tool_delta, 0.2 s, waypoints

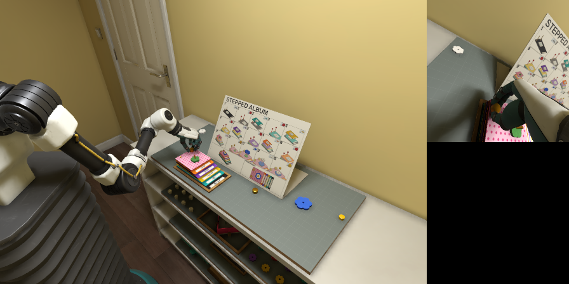R -158 675 968, -1 100 1, 90 1 43, 12, tips 13 33 124, 25 58 125, 6 61 125, -10 43 56, -22 41 51. Base. Camera 1558, -5 56 83, 100 8 0

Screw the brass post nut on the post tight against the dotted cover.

R500500500499499556489t507524491i496490496m500487494r500500500l500501500 B500500500
